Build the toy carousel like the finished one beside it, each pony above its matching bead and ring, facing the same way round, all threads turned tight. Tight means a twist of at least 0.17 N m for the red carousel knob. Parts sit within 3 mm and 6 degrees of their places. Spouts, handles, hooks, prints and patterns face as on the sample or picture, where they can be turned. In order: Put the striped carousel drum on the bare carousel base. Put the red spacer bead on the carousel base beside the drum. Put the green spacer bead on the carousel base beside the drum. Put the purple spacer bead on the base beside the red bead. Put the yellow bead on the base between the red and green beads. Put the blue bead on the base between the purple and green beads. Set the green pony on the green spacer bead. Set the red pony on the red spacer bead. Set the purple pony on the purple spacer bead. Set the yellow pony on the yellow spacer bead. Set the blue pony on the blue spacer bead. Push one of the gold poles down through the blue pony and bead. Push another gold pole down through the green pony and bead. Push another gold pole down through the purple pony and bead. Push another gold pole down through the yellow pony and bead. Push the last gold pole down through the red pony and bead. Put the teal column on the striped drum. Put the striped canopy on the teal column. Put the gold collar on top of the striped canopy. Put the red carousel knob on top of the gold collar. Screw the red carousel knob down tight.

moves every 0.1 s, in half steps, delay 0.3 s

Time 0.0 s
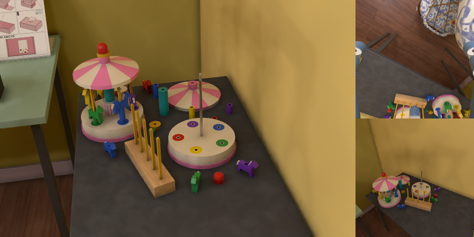C533 R383605415501600500484500599142t500418647i571541647m429541647e313528454

hold
R500494500
R500480500e500482500
R500466500e500464500
R500456500e500456500
R500450500e498458500
R500452500e500460500
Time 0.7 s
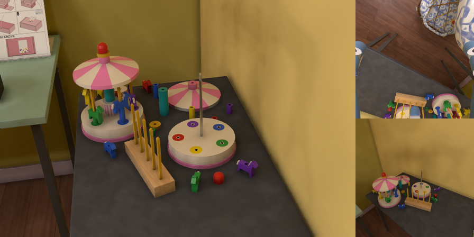C533 R383602415501600500484500599142t500418647i571541647m429541647e312526454

R500462500e500462500
R500474500e502460498
hold
hold
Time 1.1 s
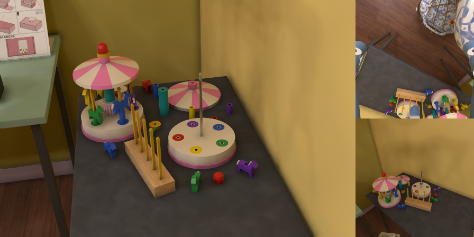C533 R383591415501600500484500599142t500418647i571541647m429541647e312515454

hold
hold
hold
hold
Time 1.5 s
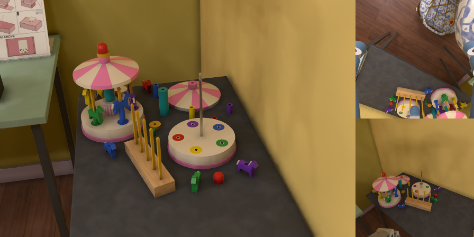C533 R383590415501600500484500599142t500418647i571541647m429541647e312512453

B504500500
B510500500
B516499500
B522499500
B527499500
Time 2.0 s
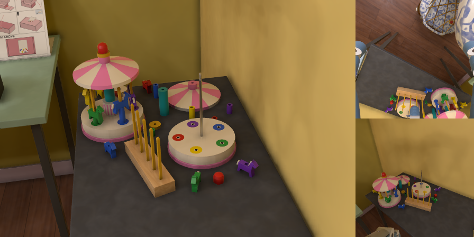C533 R384589416501600500484500599142t500418647i571541647m429541647e314512454

B532498500
B536498500
B540498500
B543498500
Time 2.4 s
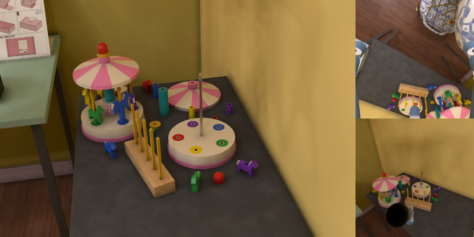C533 R396589417501600500484500599142t500418647i571541647m429541647e326512455

B545498500
B546498500
B546498500
B546498500
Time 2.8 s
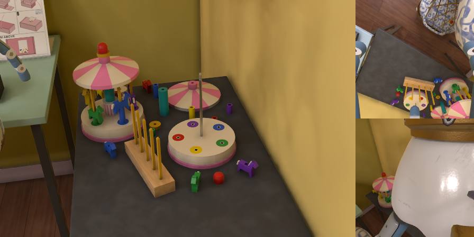C533 R415590419501600500484500599142t500418647i571541647m429541647e345512457

B546498500
B545498500
B541498500
B537499500
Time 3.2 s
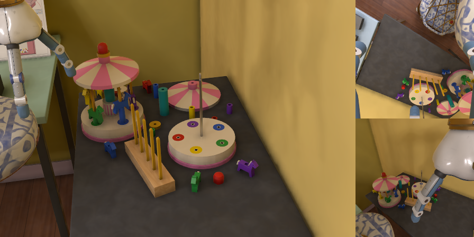C533 R436589422501600500484500599142t500418647i571541647m429541647e365512460

B533499500
B529499499
B524499499
B518499500
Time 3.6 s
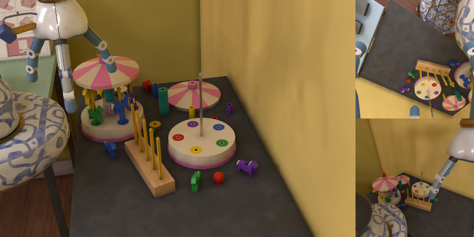C533 R453590424501600500484500599142t500418647i571541647m429541647e382512462

R498498500 B512499501
B506499500
hold
hold
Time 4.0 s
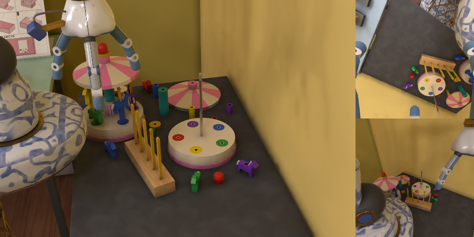C533 R461589425501600500484500599142t500418647i571541647m429541647e391512463

hold
hold
R499502520500504500500t500503500i497499500m503498500
R495506542500510500500t500509500i493496500m507496500
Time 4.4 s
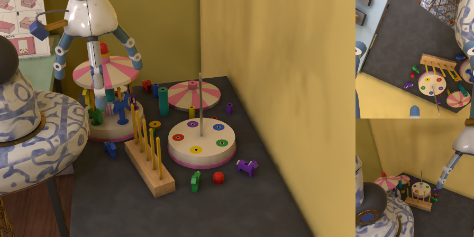C533 R461589425501600500484500599142t500418647i571541647m429541647e391512463

R491510565498516500500t500512500i490494500m510494500
R491514582498520500500t500510500i491494500m509495500
R489514595500524500500t500508500i491495500m509495500
R489516604500524500500t500506500i491495500m509495500
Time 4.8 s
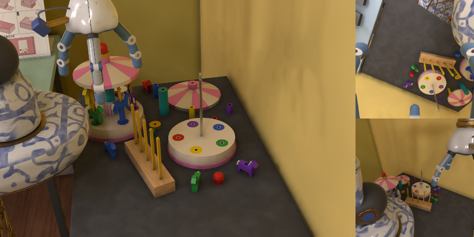C533 R460591433501600499491501600131t500426647i564537647m436537647e387512465

R489516606500524500500t500505500i491495500m509495500
R489516604500526500500t500506500i491495500m509495500
R489516606500526500500t500507500i491495500m509495500
R489516606500526500500t500507500i491494500m509494500e496502512
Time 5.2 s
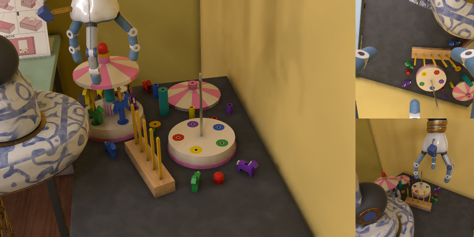C533 R458594455501600497509503600109t500436647i553531647m447531647e379514467

R489518606502526500500t500508500i490494500m510494500e504500513
R489516606502524500500t500508500i490494500m510494500
R489516606500524500500t500508500i496498500m504498500
R489516608500526498500t500508500i496498500m504498500
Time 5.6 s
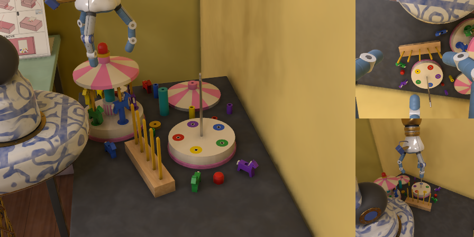C533 R455598478501600495529504596087t500444647i543524647m457524647e378514470

R491516606502526498500t500509500
R491516606502524500500t500503499i493496498m507496498
R489518606500524500500t500513497i481489494m519489494
R489518606500526498500t500501500i499499500m501499500
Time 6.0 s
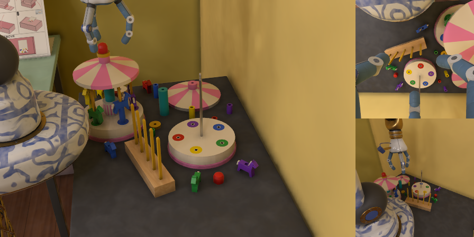C533 R453602499501600494545505589073t500453647i537522647m463521647e382514470

R489516608502526498500t500501500i505503501m495503501
R491516608502526500500t500497501
R491518608500526500500
R491522608500524498500
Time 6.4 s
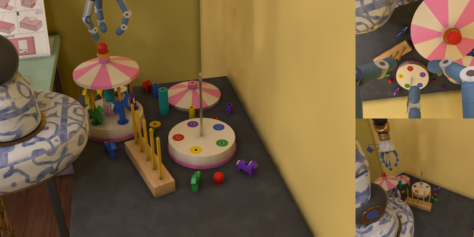C533 R450606525500600492563506577057t500459646i530517646m470517646e404512470

R490530602500524498500
R491540596500522498500
R492554590500520498500e561550577
R493566584500520498500e550554577
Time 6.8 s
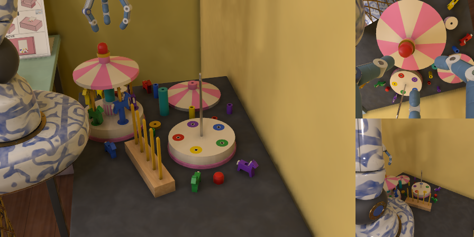C533 R448611547499600491577506564066t500459646i535520646m465520646e429519480

R492574574500518498500e537556575
R494582562501516496500
R497590546500512498500
R499596532502506498500
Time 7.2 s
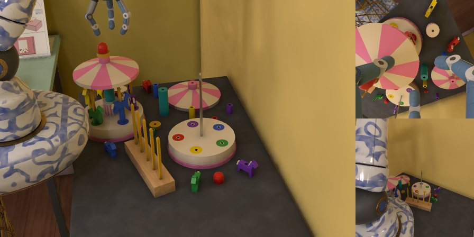C533 R446622564499599490585506553066t500459646i535520646m465520646e438528493

R499602516502504498500
R501604506
R502600500e521550532
R502592498
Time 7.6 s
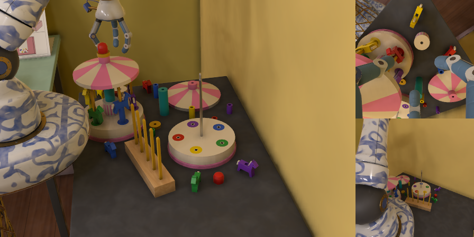C533 R445645573499599489589506546066t500459646i535520646m465520646e444543510

R500572498
R500550498
R500526498
R500508500
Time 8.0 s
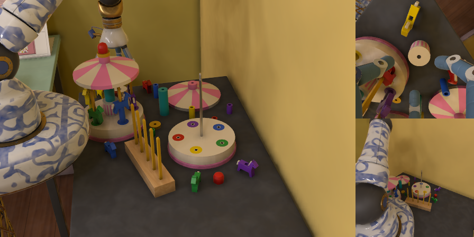C533 R445665574499599490589505545066t500459646i535520646m465520646e447553516

hold
hold
R502506500
R502514502
R501518504
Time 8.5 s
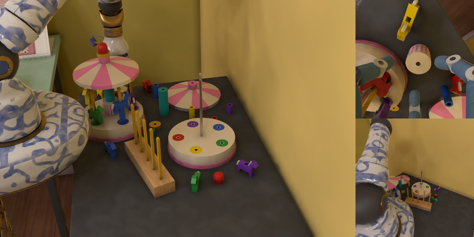C533 R445669573499599490589505545066t500459646i535520646m465520646e447554517

R502522502
R502528500
R502528500t500502500i498499500m502499500
R500522502t500505500i496498500m504498500
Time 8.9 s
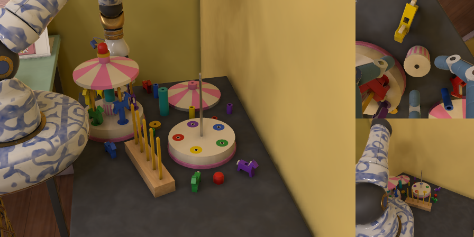C533 R446671574499599490589505546066t500459646i535520646m465520646e448556519

R498514500
R500506500t500505500i496498500m504498500
Rt500505500i496498500m504498500
Ri496498500m504498500
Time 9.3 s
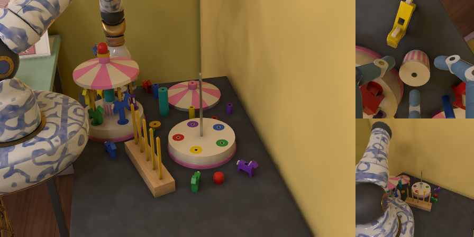C533 R446678574499599490589505546061t500462646i533519646m467519646e448561521

Rt500504500i496498500m504498500
Rt500504500i496498500m504498500
Rt500504500i497498500m503498500
Rt500504500i497498500m503498500
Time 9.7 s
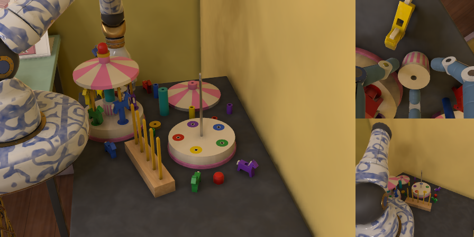C533 R446678574499600490589505546051t500467646i529517646m471517646e448561521

Rt500504500i497498500m503498500
Rt500502500i497498500m504498500
Ri499499500m502499500
Rt500503499i497498499m504497499
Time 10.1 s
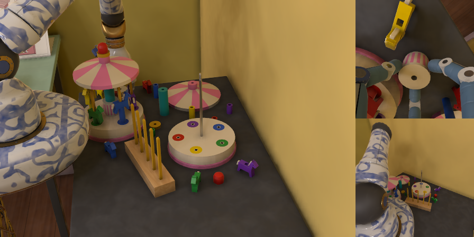C533 R446678574499600490589505546043t500471646i526515646m474515646e448561521

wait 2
R500484500500498500500
R500466500
R500448498
R498436498e498464475
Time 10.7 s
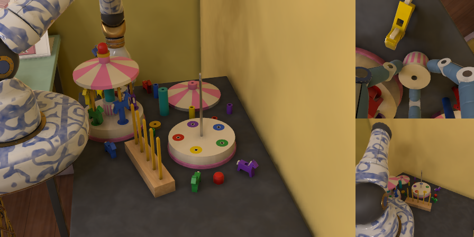C533 R446678574499600490589505546041t500472647i525514646m475515647e448561521

R500426498e496462473
R500420500e492458474
R500418500e490460474
R500418500e488462474
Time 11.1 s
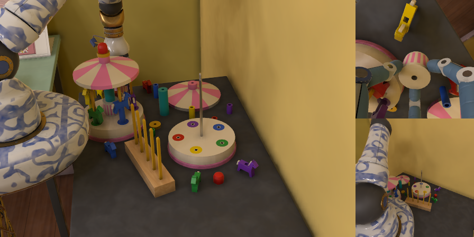C533 R446667574500600490588505546041t500472647i525514646m475515647e447554517

R500420500e486466475
R502418498e486466475
R508418491e487466469
R517420481e490466464
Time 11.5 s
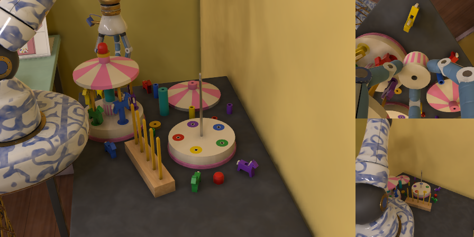C533 R446647574500600490589505546041t500472647i525514646m475515647e444543509

R530428466500498500500
R542438454
R554454440498496500500
R562470431
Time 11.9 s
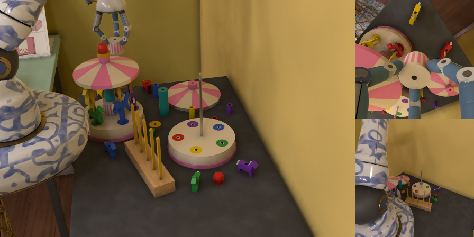C533 R448629571500600491588505547041t500472647i525514646m475515647e442534501

R567482426498496502500
R569488424500496502500
R569490422500496500500
R569490422498496500500i496499499m504498498e506490450
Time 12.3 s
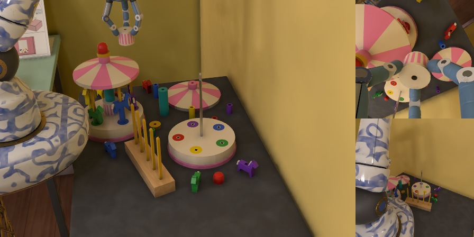C533 R459621559500600490587504549041t500472647i525514646m475515647e441529491

R571490422498496500500e508494453
R571490422498496500500e505494458
R567488424498496500500e504496460
R567488424500496498500
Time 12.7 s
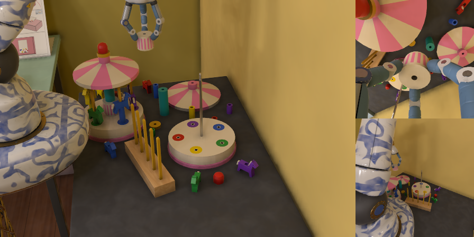C533 R476618540500600490585505552041t500472647i525514646m475515647e442526477

R571490422500496498500
R569490424498496500500
R566492428498496500500
R561494433500496500500
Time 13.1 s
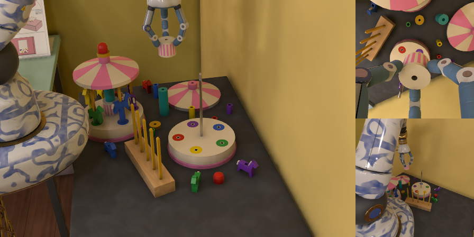C533 R492615522501600491584504555041t500472647i525515646m475515646e443525469

R547496447
R532498463498498500500
R517498481
hold
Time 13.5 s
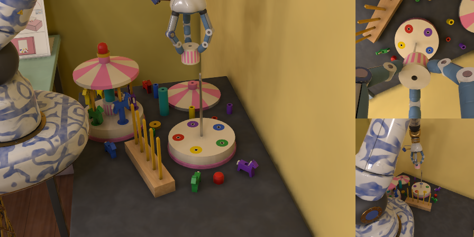C533 R506614507500600491582505557041t500472647i525515646m475515646e447527463

R500498500500500498500
hold
hold
R500506500
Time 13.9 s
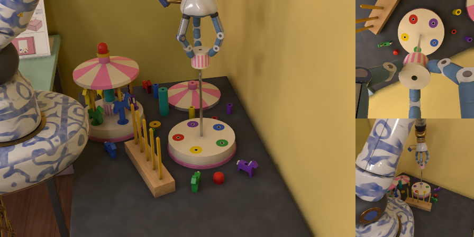C533 R509614503500599490582506558041t500472647i525515646m475515646e447528462

R500512500500498500500
R498518500500496500500
R498520500500496500500
R500522500
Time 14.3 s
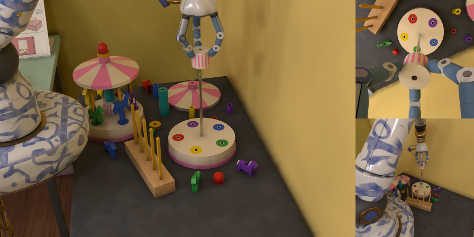C533 R509614503501599490582505558041t500472647i525515646m475515646e447528462

R500522500
R500518500
R500512500
R500506500
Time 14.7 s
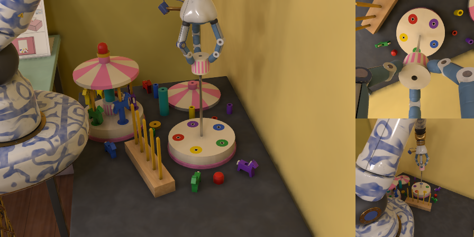C533 R509619503501599490580505560041t500472647i525515646m475515646e449529462

hold
R500500498500498500500
hold
hold
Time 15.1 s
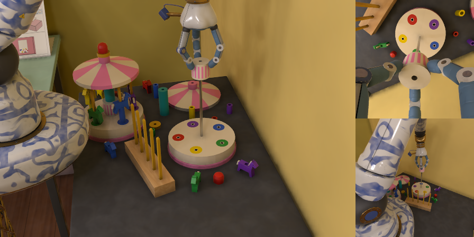C533 R509622503501599490580505560041t500472646i525515646m475515646e449529462

R500516500e511508494
R500534500
R500546500502500500500
R500554500
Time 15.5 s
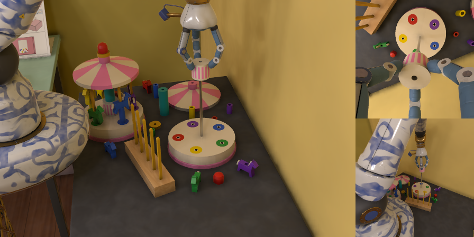C533 R509622503501599490580505560041t500472646i525515646m475515646e450530462

R500558500
R500558500
R500554500498500500500
R500548502494500499500
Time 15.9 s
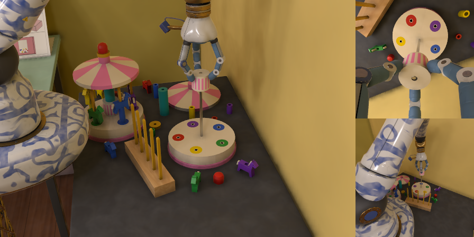C533 R509633503501600491580505560041t500472647i525514646m475515646e455534462

R500538502488500496500
R499528504480500497500
R501518504476500496500
R501512504476500496500
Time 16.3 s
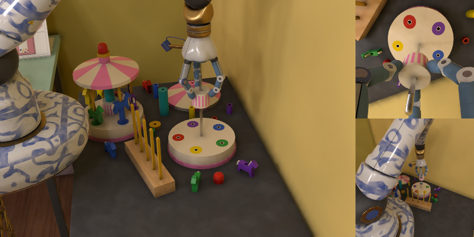C533 R509644503501599488580506560041t500472647i525514646m475515646e459537464

R499506504474500496500
R499506504474500496500m503498499
R499510504476500496500
R499514504480500497500
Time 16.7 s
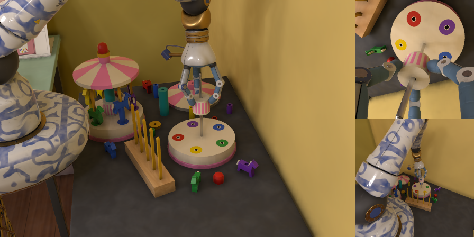C533 R509648503503596473580514558041t500472647i525514646m475514646e461541473

R500528502486500498500
R502544500492500499500e519536517
R502554500
R500556500
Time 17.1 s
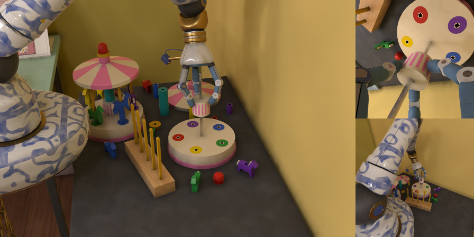C533 R509651504506590456581522555042t500471647i525514646m474514646e463547484

R500554500
R500550500
R500536500
R500520500
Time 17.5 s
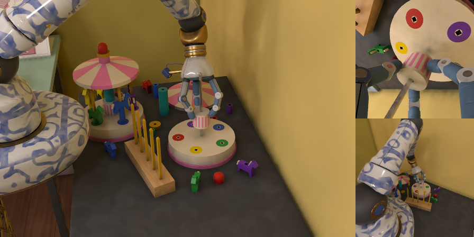C533 R509661504506588454581523554042t500471647i525514646m474514646e467553486

R500510500
Rt500503499i498499499m504499499
Rt500501500i499500500m502500500
Rt500499500i501500500m499500500
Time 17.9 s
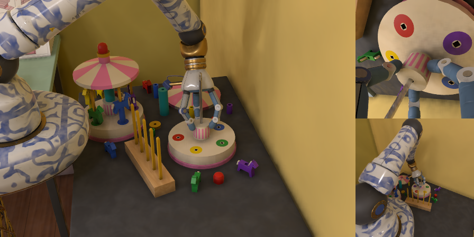C533 R509670504506588454581523554042t500471647i525514646m473514646e469558488

Rt500498500i501501500m499500500
Rt500498500i502502500m498501500
Rt500498500i502502500m498501500
Rt500494500i505503501m496503500
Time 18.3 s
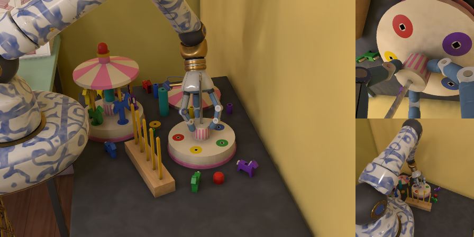C533 R509670504506588454581523554044t500470647i525514646m472515647e469558488

Ri505503501
hold
hold
Rm500501500
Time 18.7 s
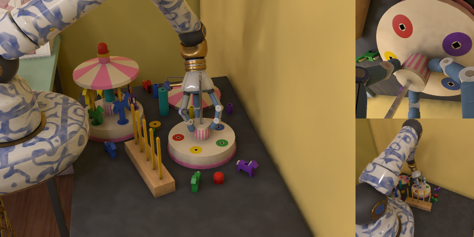C533 R509670504506588454581523554052t500466647i529517647m469516647e469558488

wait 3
Rt500506500i495497500m505497500
hold
Rt500506500i495497500
Rt500506500i495497500m505497500
Rt500506500i495497500m505497500
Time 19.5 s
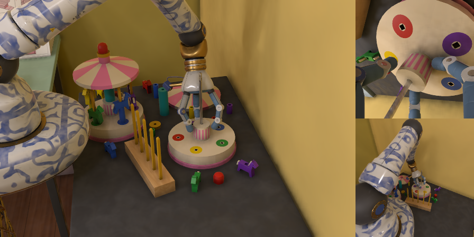C533 R509670504506588454581523554053t500466647i530517647m470517647e469558488

Rt500501500i498498500m501500500
Rt500504498i495497498m505497498
hold
Rt500505498
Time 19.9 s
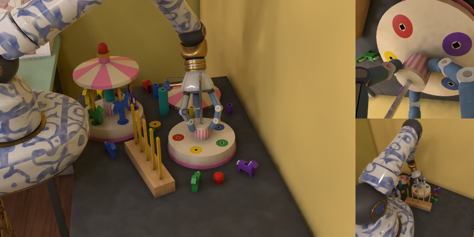C533 R509670504506588454581523554044t500471648i525515648m473515647e469558488

hold
Rt500504499
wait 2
R500500500500496500500
R500500500500494500500
R500500498500492500500
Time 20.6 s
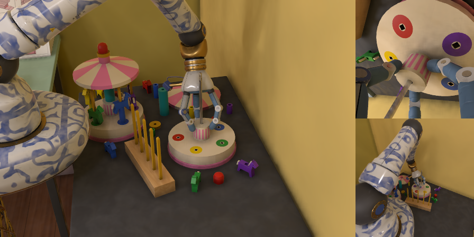C533 R509670504506588454581523554043t500471647i525514647m474515647e469558488

R500498498498492500500
R500498500
R500500500t500503499i496499499m503497499
Rt500501500i499500500m501499500
